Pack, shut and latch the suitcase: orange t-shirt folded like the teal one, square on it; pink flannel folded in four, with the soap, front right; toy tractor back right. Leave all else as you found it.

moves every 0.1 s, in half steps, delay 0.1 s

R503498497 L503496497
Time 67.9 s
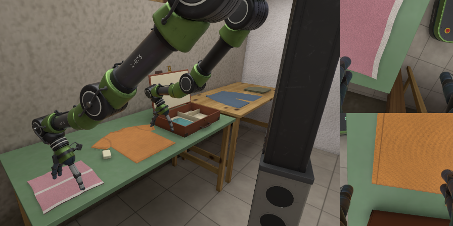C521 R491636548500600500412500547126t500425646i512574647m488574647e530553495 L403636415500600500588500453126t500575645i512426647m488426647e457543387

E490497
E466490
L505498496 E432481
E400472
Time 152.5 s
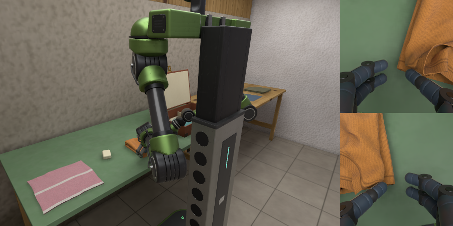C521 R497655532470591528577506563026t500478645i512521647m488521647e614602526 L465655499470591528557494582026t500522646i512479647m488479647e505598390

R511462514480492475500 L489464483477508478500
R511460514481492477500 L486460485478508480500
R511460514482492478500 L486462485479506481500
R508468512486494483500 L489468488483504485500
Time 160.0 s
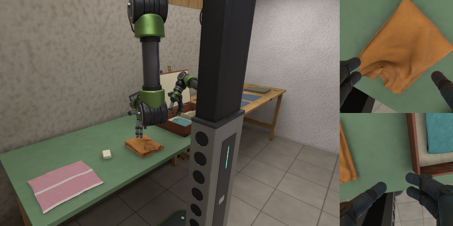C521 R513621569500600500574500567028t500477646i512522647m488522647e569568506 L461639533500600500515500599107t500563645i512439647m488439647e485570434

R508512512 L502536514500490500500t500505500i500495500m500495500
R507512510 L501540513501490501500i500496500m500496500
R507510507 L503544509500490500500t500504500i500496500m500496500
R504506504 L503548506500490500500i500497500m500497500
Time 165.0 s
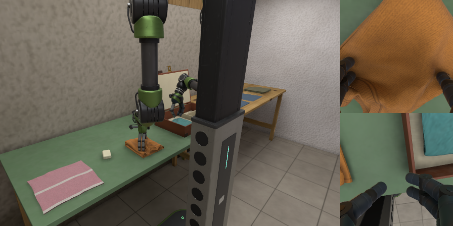C521 R515624571500600500574500567028t500477646i512522647m488522647e568568506 L461661535500600499506501600122t500570645i512431647m488431647e483571442

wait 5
L501502499
L501504499m500501500
L500506500t500499501
hold
L501502499
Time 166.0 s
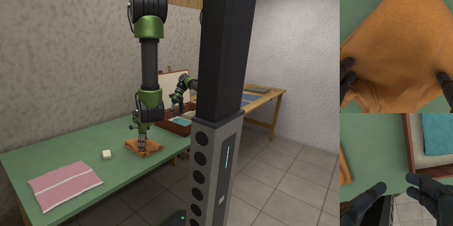C521 R515624571500600500574500567028t500477646i512522647m488522647e568568506 L461661536500600499506501600122t500570646i512431647m488431646e483571443

Lt500499500
hold
hold
hold
Li500501500
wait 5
L501504499
L501502499500504500500
L501502499500510500500
L500502497500516500500i500501501m500501501
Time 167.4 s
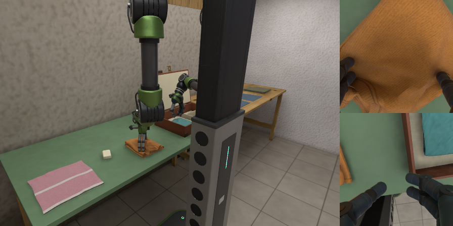C521 R515624571500600500574500567028t500477646i512522647m488522647e568568506 L461661536500600499508501600121t500570645i512431646m488431646e483571443

L499502499500522500500
L500502500501526499500
L501502499501528499500
L501502499500528500500
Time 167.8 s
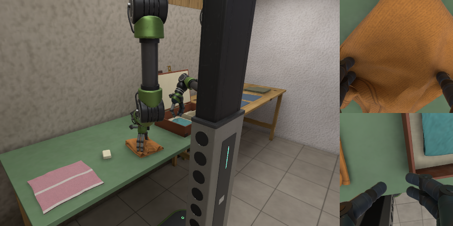C521 R515624571500600500574500567028t500477646i512522647m488522647e568568506 L461661536500600500521500598121t500570645i512431647m488431647e482571444

L501502499500530500500
L500504500500530500500m500501500
L499502499501530499500
L499502499500528500500
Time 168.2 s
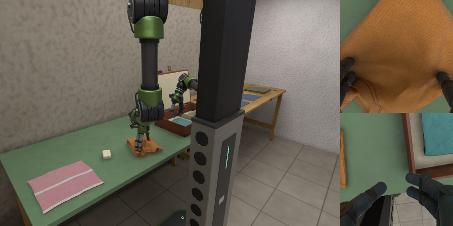C521 R515624571500600500574500567028t500477646i512522647m488522647e568568506 L461661536500600499538500593121t500570645i512431647m488432647e482571445

L500502497500524500500
hold
Li500502500
hold
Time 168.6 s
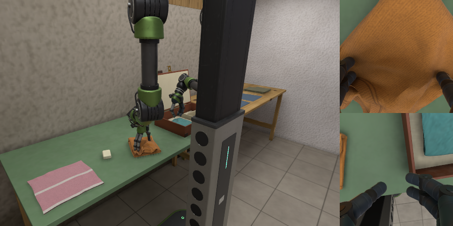C521 R515624571500600500574500567028t500477646i512522647m488522647e568568506 L461661536500600499547501588121t500570645i512432647m488432647e481571446

hold
L501502499500504500500i500501500
L501502499500508500500
L500502500501516499500
L500502500501522499500m500500499
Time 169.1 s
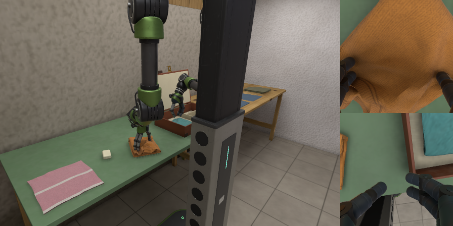C521 R515624571500600500574500567028t500477646i512522647m488522647e568568506 L462661536500600499550500587121t500570646i512432646m488432647e481571447

L499502499500528500500
L501502499500532500500
L501502499500534500500
L501502499500536500500i500500501m500499501
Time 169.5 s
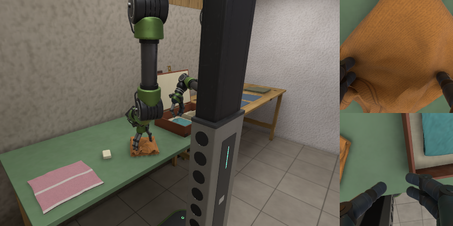C521 R515624571500600500574500567028t500477646i512522647m488522647e568568506 L461661536500600500564500577121t500570645i512432646m488432646e480571449

L500502497500536500500i500500501
L500502497500536500500m500500501
L499504499500536500500i500501500
L500502500501536499500
